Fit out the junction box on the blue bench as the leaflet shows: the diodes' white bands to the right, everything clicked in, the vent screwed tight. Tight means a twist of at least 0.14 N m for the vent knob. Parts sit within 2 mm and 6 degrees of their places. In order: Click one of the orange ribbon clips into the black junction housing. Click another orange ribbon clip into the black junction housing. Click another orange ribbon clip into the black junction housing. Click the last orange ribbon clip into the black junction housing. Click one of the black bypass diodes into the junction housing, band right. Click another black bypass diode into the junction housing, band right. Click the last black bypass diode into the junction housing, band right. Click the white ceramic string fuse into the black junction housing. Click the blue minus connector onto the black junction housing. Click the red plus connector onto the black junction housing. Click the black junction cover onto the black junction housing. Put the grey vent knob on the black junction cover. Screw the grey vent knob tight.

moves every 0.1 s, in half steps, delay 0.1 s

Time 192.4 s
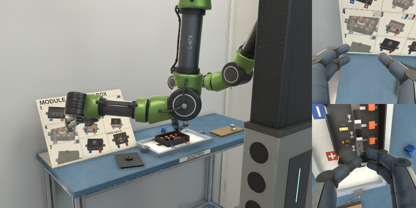C514 R530628633485598515439479577006t500488644i512512646m488511646e587548578 L427595543454558567582500557050t500534646i512467646m488467647e524557485

hold
R502498498
hold
hold
hold
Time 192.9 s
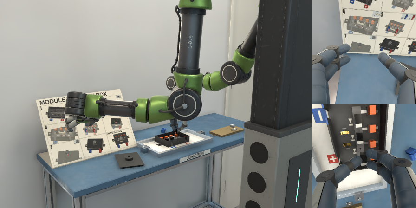C514 R530628633486598514439480577006t500488644i512512646m488511646e586548579 L427595542454558567582500557050t500534646i512467646m488467647e524557485

R502500500
R504500501
hold
R502500500
hold
hold
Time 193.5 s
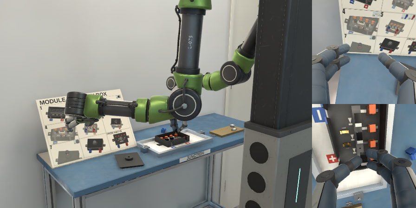C514 R530628633486598514439480577006t500488644i512512646m488511646e586548579 L427595542454558567582500557050t500534646i512467646m488467647e524557485

hold
R502506500495500497500
R502514500489500492500
R500522500486498489500
R500522500488498489500
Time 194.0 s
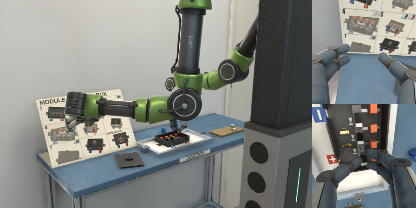C514 R530630633488599511439484578006t500488644i512512646m488511646e584546581 L427595542454558567582500557050t500534646i512467646m488467647e524557485

R500520500491498492500
R502514498
R502510498
R503508496
R502506498
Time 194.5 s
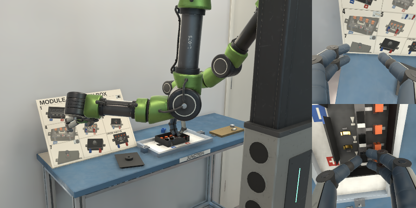C514 R529634633493600506437491578006t500488644i512512646m488511646e578542587 L427595542454558567582500557050t500534646i512467646m488467647e524557485

R502506498
R502506500
R502508498
hold
hold
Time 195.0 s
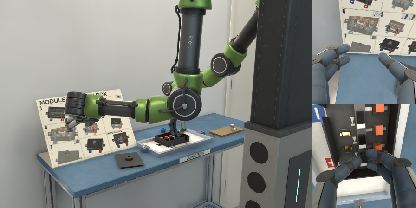C514 R529635633493600506437491578006t500488644i512512646m488511646e577541588 L427595542454558567582500557050t500534646i512467646m488467647e524557485

hold
R504500499
R504492499
R504490499
R502488498
hold
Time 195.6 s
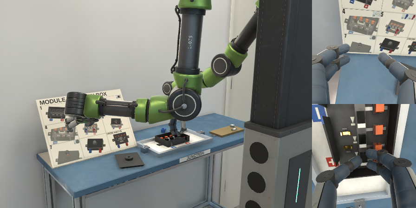C514 R529635633493600506437491577006t500488644i512512646m488511646e578541587 L427595543454558567582500557050t500534646i512467646m488467647e524557485

hold
hold
hold
hold
R502500500
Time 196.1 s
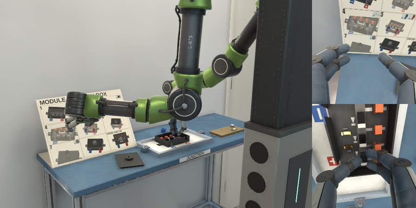C514 R529634633493600506437491578006t500488644i512512646m488511646e578542587 L427595542454558567582500557050t500534646i512467646m488467647e524557485

R502502500
R502504500
R502506500
R502506500
R502506498
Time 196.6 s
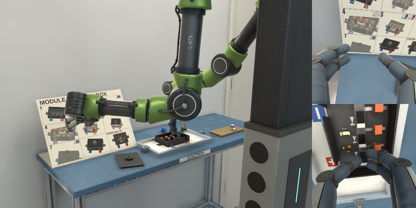C514 R529635633493600506437491578006t500488644i512512646m488511646e578541588 L427595542454558567582500557050t500534646i512467646m488467647e524557485

R502506498
R502508498
Rt500517493i500484493m500484493
hold
hold
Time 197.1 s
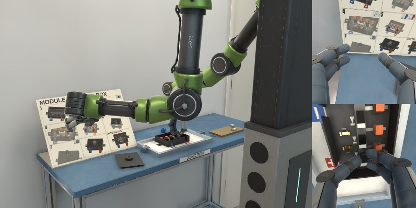C514 R529635633493600506437491578006t500488644i512512646m488511646e577540588 L427595542454558567582500557050t500534646i512467646m488467647e524557485

R502506500
hold
R502510500
R502514500
R502516500
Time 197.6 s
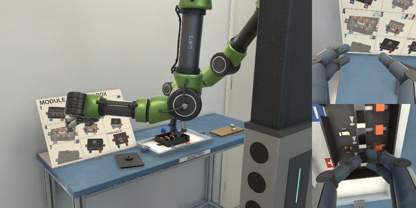C514 R529636633493600506437491577006t500488644i512511646m488511646e577540589 L427595542454558567582500557050t500534646i512467646m488467647e524557485

R502516500
R502518500
R502516500
Rt500520490i500486494m500486494
hold
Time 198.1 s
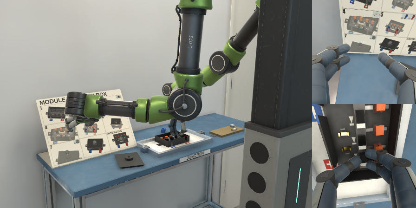C514 R529637633493600506437491577006t500487645i512511645m488510645e575539590 L427595542454558567582500557050t500534646i512467646m488467647e524557485

hold
hold
R502508500
R502502498
R502496498
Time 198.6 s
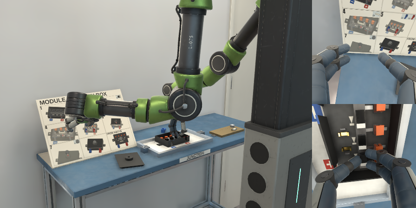C514 R529637633493600506437490577006t500487644i512511645m488510645e576539590 L427595542454558567582500557050t500534646i512467646m488467647e524557485

R502494498
hold
R502494500
hold
hold
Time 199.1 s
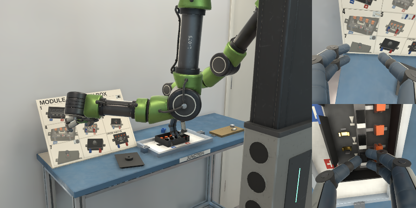C514 R529637633493600506437491578006t500488644i512511646m488510646e577540589 L427595543454558567582500557050t500534646i512467646m488467647e524557485

hold
R502496500t500515493i500489495m500488495
R502498500t500505498i500496498m500496498
Rt500499500i500501500m500501500
R502494500t500498500i500502500m500502500
R502488500502500500500t500497500i500504500m500504500
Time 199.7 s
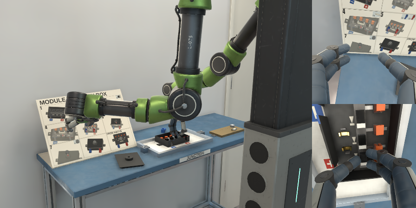C514 R529637633493600506437491578009t500485645i512512646m488511646e577540589 L427595542454558567582500557050t500534646i512467646m488467647e524557485

R502480498504502503500t500497500i500505500m500505500
R508468500505504507500t500487500i500513500m500514500
R520460502503510515500t500486501i500514501m500515501
R550458516501522525500
R582466529499536535500
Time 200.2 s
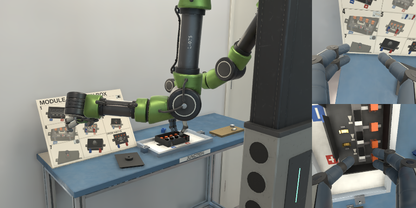C514 R531631634488599509441486579036t500472645i512526647m488525646e582544584 L427595542454558567582500557050t500534646i512467646m488467647e524557485

R616476542494548540500m500503500
R635482550491556543500
R644488556489560545500
R644494556489562543500
R644498556492562541500
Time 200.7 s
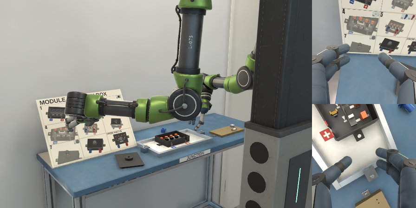C514 R555626644463592513480479596043t500469646i512529647m488529647e603553576 L427595542454558567582500557050t500534646i512467646m488467647e524557485

R644502556492564539500
R646504556498564540500
R644508556502566539500
R643512552510566539500
R637516550517564538500
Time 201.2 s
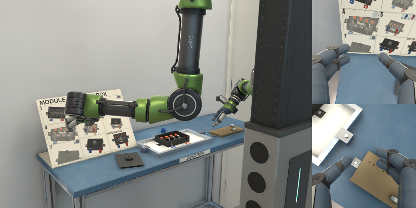C514 R585626657446578532532484593043t500469646i512529647m488530647e615554574 L427595543454558567582500557050t500534646i512467646m488467647e524557485

R624518544522558533500
R605520538521550525500
R580520529517540518500
R555518519514528513500
R533512511509518506500
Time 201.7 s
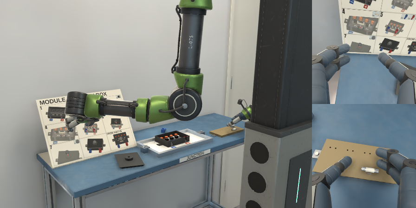C514 R609630667449560562568484571043t500469646i512529647m488530647e623554573 L427595543454558567582500557050t500534646i512467646m488467647e524557485

hold
hold
R500498498500500500500
hold
hold
R500514498
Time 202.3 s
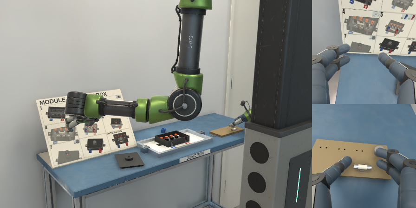C514 R612631668452557566572484567043t500469646i512529647m488530647e624554573 L427595543454558567582500557050t500534646i512467646m488467647e524557485

R498526498
R498530498
R498524498
R500518498500502500500
R500512498
